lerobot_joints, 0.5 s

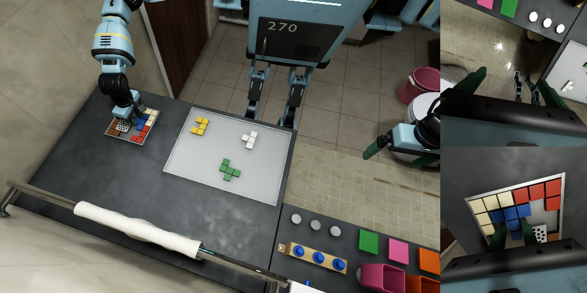R joints 89 81 -94 91 86 -65 -72, 401 -549 25, 0 0 -100, 99 -11 0, 31. L joints 116 49 -87 98 -85 97 -131, 508 271 252, 0 0 -100, 0 -100 0, 110. Torso joints 458. Base. Camera 824 -93 803, -43 -12 -90, -21 98 -2
{"right_j1.pos": 88.5, "right_j2.pos": 80.7, "right_j3.pos": -93.6, "right_j4.pos": 91.1, "right_j5.pos": 85.7, "right_j6.pos": -65.3, "right_j7.pos": -72.5, "right_grip.pos": 28, "left_j1.pos": 116.2, "left_j2.pos": 48.8, "left_j3.pos": -87.4, "left_j4.pos": 97.6, "left_j5.pos": -85.1, "left_j6.pos": 96.6, "left_j7.pos": -130.8, "left_grip.pos": 100, "t1.pos": 458.1, "forward.pos": 0.0, "left.pos": 0.0, "turn_left.pos": 0.0}

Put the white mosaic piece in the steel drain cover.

{"right_j1.pos": 90.1, "right_j2.pos": 82.1, "right_j3.pos": -91.8, "right_j4.pos": 94.0, "right_j5.pos": 85.5, "right_j6.pos": -68.7, "right_j7.pos": -69.9, "right_grip.pos": 36, "left_j1.pos": 116.2, "left_j2.pos": 48.8, "left_j3.pos": -87.4, "left_j4.pos": 97.6, "left_j5.pos": -85.1, "left_j6.pos": 96.5, "left_j7.pos": -130.8, "left_grip.pos": 100, "t1.pos": 458.1, "forward.pos": -0.1, "left.pos": -0.1, "turn_left.pos": 0.0}
